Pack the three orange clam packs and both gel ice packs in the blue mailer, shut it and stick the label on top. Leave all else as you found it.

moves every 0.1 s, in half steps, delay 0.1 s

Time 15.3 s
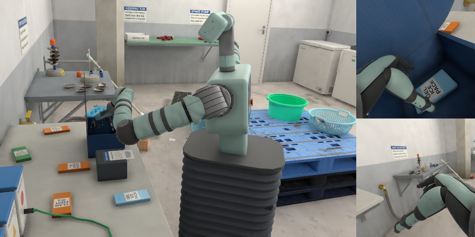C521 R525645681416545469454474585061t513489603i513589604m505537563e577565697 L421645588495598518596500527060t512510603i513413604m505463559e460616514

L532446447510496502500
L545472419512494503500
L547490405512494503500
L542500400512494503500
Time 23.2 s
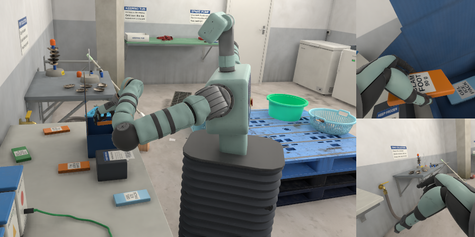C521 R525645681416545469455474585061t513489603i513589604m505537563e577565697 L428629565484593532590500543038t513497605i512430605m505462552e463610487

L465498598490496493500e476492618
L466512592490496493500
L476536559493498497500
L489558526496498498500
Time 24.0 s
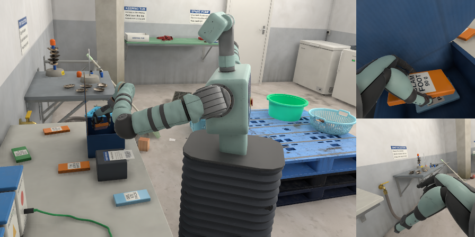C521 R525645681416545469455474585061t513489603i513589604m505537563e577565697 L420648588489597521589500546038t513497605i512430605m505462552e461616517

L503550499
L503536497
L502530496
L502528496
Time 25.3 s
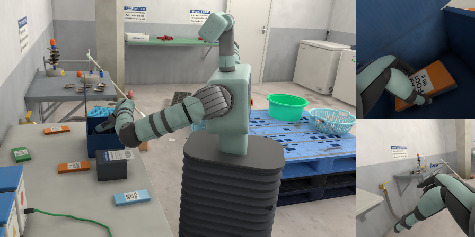C521 R525645681416545469455474585061t513489603i513589604m505537563e577565697 L420663588489597521589500546039t513497605i512430605m505462552e464622517

L502482496t500502500i500498500
L501466498t500502500i500498500
L504446500t500506500i500493500m500500502e488476501
L507428499t500510499i500486499m500501505
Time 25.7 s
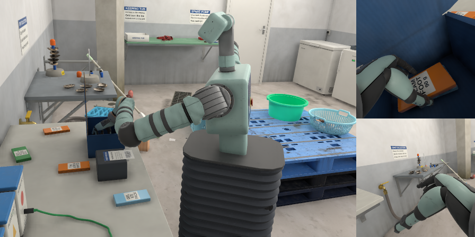C521 R525645681416545469454474585061t513489603i513589604m505537563e577565698 L420658588489597521589500546043t513500605i512427605m505462553e462619516

L509416500i501485498m500502506
L512414497500502500500t500506498m500501506
L525428474503516499500m500500505
L536446448505528498500t500501500
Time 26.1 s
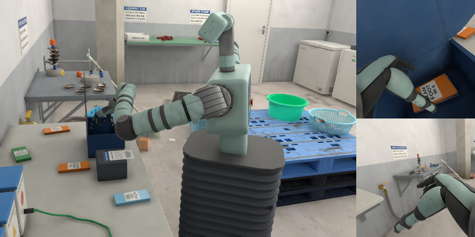C521 R525645681416545469455474585061t513489603i513589604m505537563e577565697 L423641588489597522590500544059t513509603i513412604m505464559e460614513

L547466424505534498500t500501500
L554482408503534497500m500500501
L555492402503532497500
L548500401504532495500
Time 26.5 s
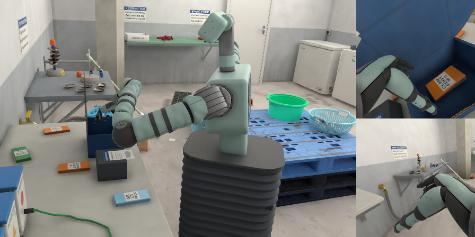C521 R525645681416545469454474585061t513489603i513589604m505537563e577565697 L431635574495596527597498524061t513511603i513411604m505464562e462614496

L538504399504534495500
L529506395506534496500
L515508397506536496500
L499508403504538495500e589486408
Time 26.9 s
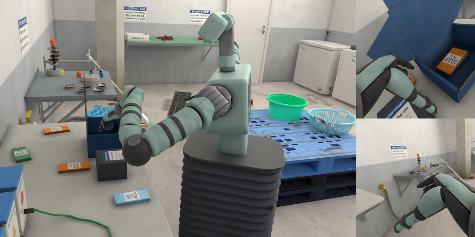C521 R525645681416545469454474585061t513489603i513589604m505537563e577565698 L440636549506595531600495495061t513511603i513411604m505464562e481613461

L481510415503538497500
L465512425504536500500
L451514437504536500500
L443516451504536500500
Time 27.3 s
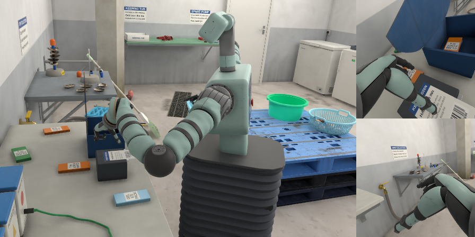C521 R525645681416545469455474585061t513489603i513589604m505537563e577565698 L435638531517593532594494467061t513511603i513411604m505464562e493612451

L438520468504536500500
L434524482504538502500e459532543
L430528500504538502500e447536560
L432534516503536503500
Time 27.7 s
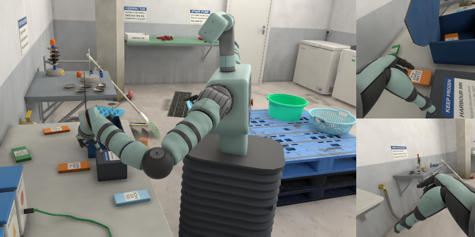C521 R525645681416545469454474585061t513489603i513589604m505537563e576565698 L421644525527592529581495442061t513511603i513411604m505464562e485618460

L435538528503536503500
L441544535503536503500
L451548535503534503500
L464548532500530504500
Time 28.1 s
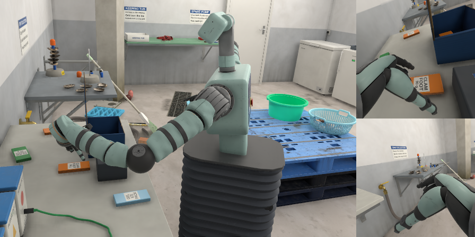C521 R525645681416545469454474585061t513489603i513589604m505537563e577565697 L408652530533591526565498424061t513511603i513411604m505464562e475621474

L480540520498522504500
L494526508499514502500
L499510502
L503502499499502502500
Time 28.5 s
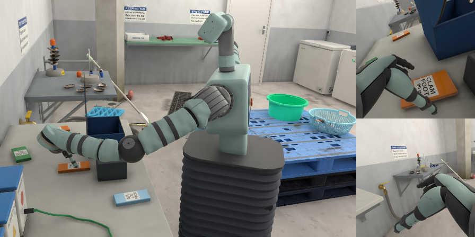C521 R525645681416545469454474585061t513489603i513589604m505537563e577565698 L403661535536591521550500414061t513511603i513411604m505464562e467621488

hold
hold
hold
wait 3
L504514500t500496501i500510502
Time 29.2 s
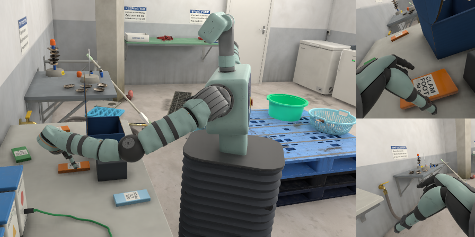C521 R525645681416545469455474585061t513489603i513589604m505537563e577565697 L403661535535591520550500413061t513511603i513411604m505464562e467621488

L508532501t500490502i500516502
L506528501t500489501i500516501
L504516502500502500500t500487500i500512500
Lt500490500i500504500
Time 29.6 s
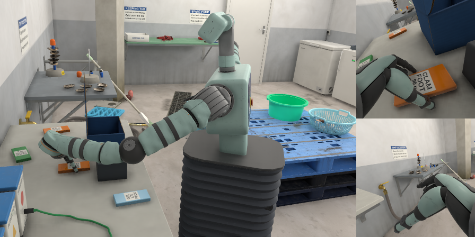C521 R525645681416545469455474585061t513489603i513589604m505537563e577565698 L403667535536591520550500413045t513503605i513425606m505464562e468623489

Li500498500
Lt499497500i500506500
Lt500493500i501513499m500500498
Lt500489500i501517498m500500497
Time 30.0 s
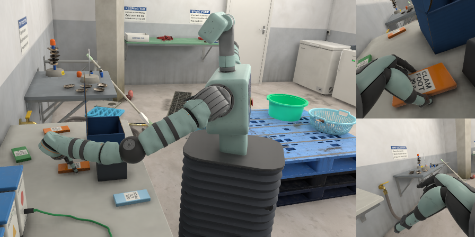C521 R525645681416545469455474585061t513489603i513589604m505537563e577565697 L403667536536591520549500413038t513497604i513429605m505464562e468623490

Lt500487501i501515499
Lt500484500i501515499m500500497
L502496496m500500497
L503482497
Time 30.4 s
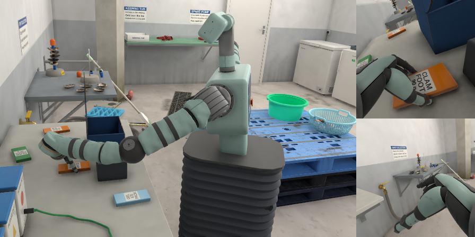C521 R525645681416545469455474585061t513489603i513589604m505537563e577565697 L403667536536591520549500413037t513497605i513431605m505464558e468623490

L503466499i501515498m500500497
L503450499
L503440499
L501448498m500499498
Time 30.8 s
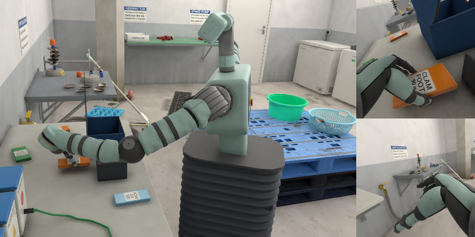C521 R525645681416545469454474585061t513489603i513589604m505537563e577565697 L403660536535591520549500413037t513497605i513431605m505464555e468621488

L501466498
L503482499
hold
hold
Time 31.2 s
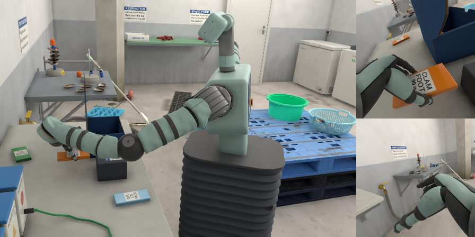C521 R525645681416545469455474585061t513489603i513589604m505537563e577565697 L404654536536591520549500413038t513497605i513431605m505463553e467619486

L507480494500492500500
L516462489500484500500
L536448474502476501500
L556438462502470501500
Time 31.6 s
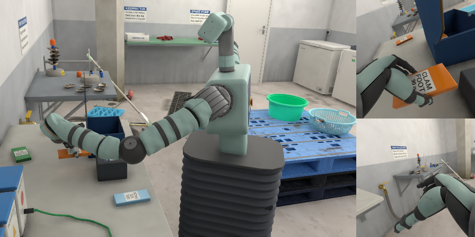C521 R525645681416545469454474585061t513489603i513589604m505537563e577565697 L407647533533591524559500419038t513497605i513431605m505463553e472619477

L574436456502466501500
L583440460502464501500
L583448476500464500500
L578458493500464500500t502485499m500499499e565470437
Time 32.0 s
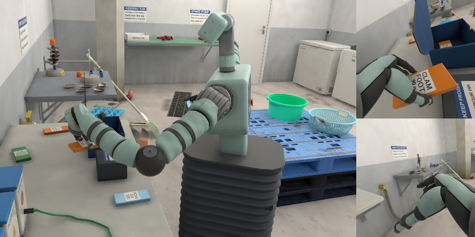C521 R525644681416545469455474585061t513489603i513589604m505537563e577565697 L423635526524592531578501438038t513497605i513431605m505463553e488613455

L567468517502464501500e547476459
L555478540502464501500e522482479
L543488561504464500500e495494502
L529496577504464500500e467510525
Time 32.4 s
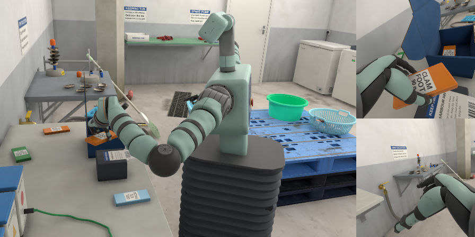C521 R525645681416545469455474585061t513489603i513589604m505537563e577565698 L435630534513592538593503462038t514497604i513431605m505462553e494610450

L515500590504464500500e442526551
L503502597504462500500e425534576
L490502601504462500500e418536595
L481502601504462500500e421532609
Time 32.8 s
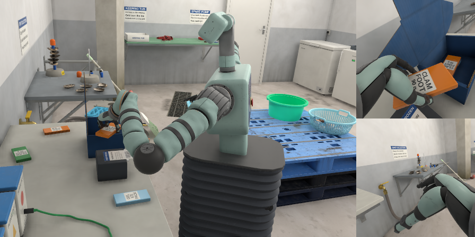C521 R525645681416545469455474585061t513489603i513589604m505537563e576565697 L436632555501591542599503490038t514497604i513431605m505462553e479616466

L475500596503462497500e430524618
L469500589503464497500
L465504583503464499500t499484500
L461508577503462499500
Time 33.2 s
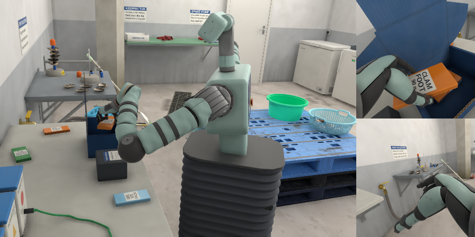C521 R525645681416545469455474585061t513489603i513589604m505537563e577565697 L428633575491590542598502517038t514497604i513431605m505462553e466620491

L462514566502462496500
L465524554502464496500
L476542533503470499500
L488558512503478499500
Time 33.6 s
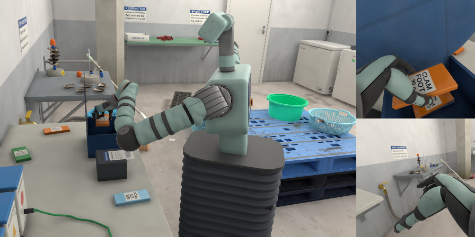C521 R525645681416545469455474585061t513489603i513589604m505537563e577565697 L421638588481590540591501542038t513497605i513431605m505462553e464622510

L496568498
L500568496e511520494
L502562496e510514493
L502552496e509514495
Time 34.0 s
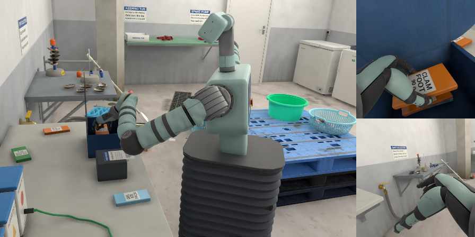C521 R525645681416545469455474585061t513489603i513589604m505537563e577565697 L420653589480590539589500546038t513497605i513431605m505462553e467627510

L502538496e507510499
L503524497e504508500
L502510496t502484500e502502501
hold
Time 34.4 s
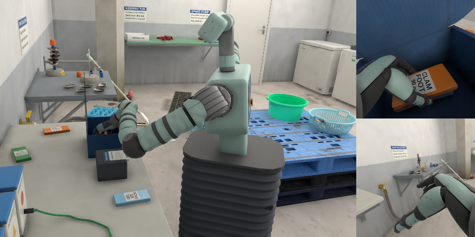C521 R525645681416545469455474585061t513489603i513589604m505537563e577565697 L420660589480590539589500546038t513497605i513431605m505462553e468629510

hold
hold
L501498498498498499500t500492500i500507499
L501496498496498498500t499500500i499500500
L501496498500500500500t500501500i500499500
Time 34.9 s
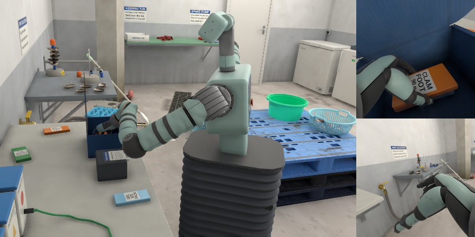C521 R525645681416545469455474585061t513489603i513589604m505537563e577565698 L420660588480590538588500547039t514498605i513431605m505462553e468629511

L503494499t500502500i500499500
L503482499502500501500t500502500i500498500
L503468499502500501500t500502500i500497500
L505450498t500507500i500488500m500501504
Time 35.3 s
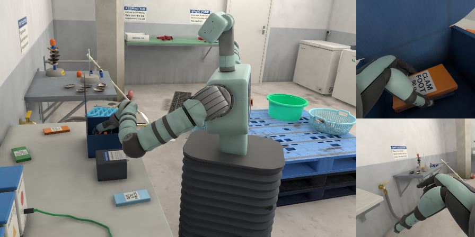C521 R525645681416545469454474585061t513489603i513589604m505537563e577565697 L420657589480590539588500547043t513501604i513429605m505462553e467628510

L507432499t500508499i500487500m500500505e488482508
L509420500502502501500t500505500m500500505e485476509
L511410496504504502500t499500500m500500505e485476504
L519408478505510502500m500501504e487478479
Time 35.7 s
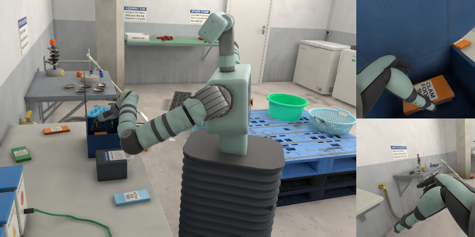C521 R525645681416545469455474585061t513489603i513589604m505537563e577565697 L422642589480589540589500546057t513508604i512415605m505462558e465624511

L527410459511516505500t500498500m500501504e493480451
L531416444515520506500
L535422432515522505500
L534426428516520503500
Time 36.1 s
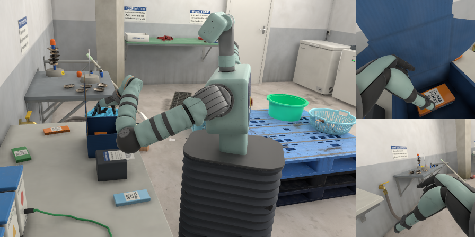C521 R525645681416545469454474585061t513489603i513589604m505537563e577565698 L427623580482585550594500534054t513506604i512415605m505463562e464620497

L534430428518518504500
L538434425516518503500
L542436425514518502500
L546442426514516504500
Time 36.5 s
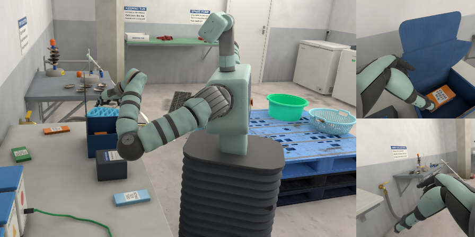C521 R525645681416545469454474585061t513489603i513589604m505537563e577565698 L435608564488577562598499521054t513506604i512415605m505463562e470616478

L548448432512514503500e543490427
L539462447510512502500e538500449
L524476465508510501500e531508470
L512486483504506500500
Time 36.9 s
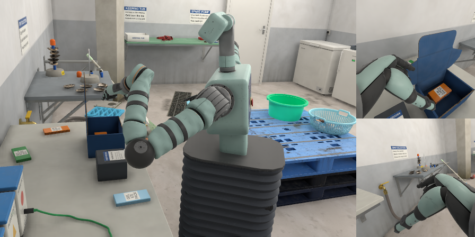C521 R525645681416545469454474585061t513489603i513589604m505537563e577565697 L444599552492571570599500511054t513506604i512415605m505463562e478616466

L504494495
hold
hold
hold
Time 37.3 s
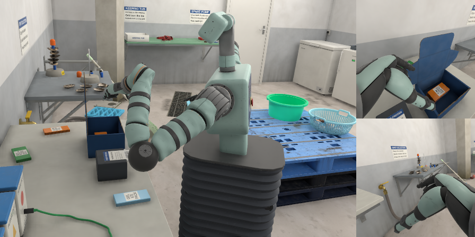C521 R525645681416545469455474585061t513489603i513589604m505537563e577565698 L445598551494571571600500509054t513506604i512415605m505463562e479615465

B502496500
B505490500
B509483500
B512476500
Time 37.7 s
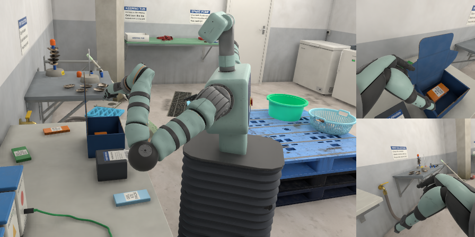C521 R524644684416545469455473585061t513489603i513589604m505537563e576565702 L444598554494570571600500509054t513506604i512415605m505463562e478616470

B515469501
B518463501
B522458500
B524453500
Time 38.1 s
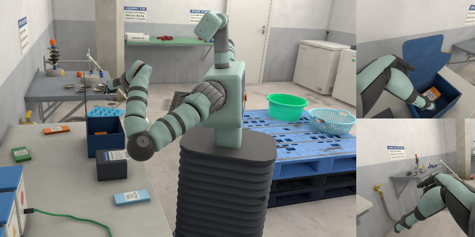C521 R520644702416545469454474585061t513489603i513589604m505537563e572565719 L440598572494570571600500509054t513506604i512415605m505463562e474616487

B526448501
B528445501
B530442500
B532439500
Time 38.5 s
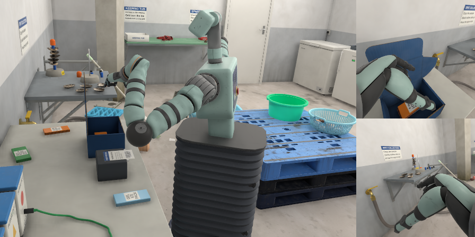C521 R516644729416545469454474585061t513489603i513589604m505537563e567565746 L437597598493571570600500509054t513506604i512415605m505463562e470616513

B533438501
B532438501
B531438501
B530438501
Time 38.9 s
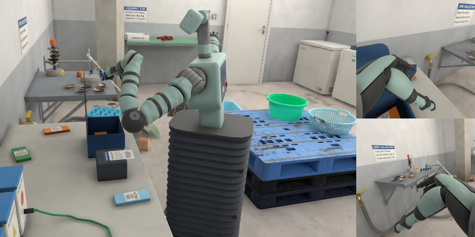C521 R507645759417545469454474585061t513489603i513589604m505537563e559565776 L427598628494571570600499510054t513506604i512415605m505463562e463616543

B529440501
B528443501
B527447501
B525451501
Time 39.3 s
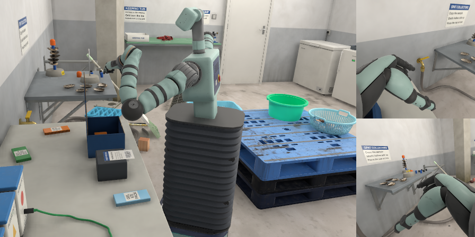C521 R502645784417545468454474585061t513489603i513589604m505537563e554565798 L423598653493571570600500510054t513506604i512415605m505463562e458615564

B522455501
B519460501
B517467500
B514473500
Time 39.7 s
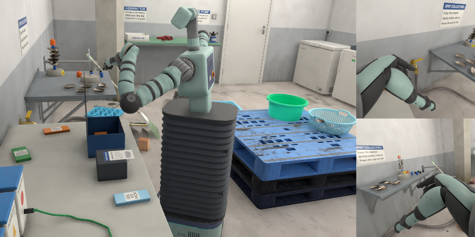C521 R497645807417545468454474585061t513489603i513589604m505537563e549565823 L418598676493571570599500510054t513506604i512415605m505463562e453615590

B510480500
B507487500
B503494500
hold
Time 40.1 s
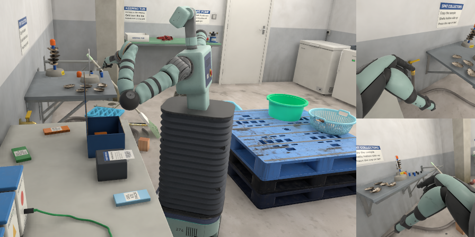C521 R495645814417545468453474585061t513489603i513589604m505537563e547565830 L416598683493571570599500510054t513506604i512415605m505463562e452616597

hold
hold
hold
hold
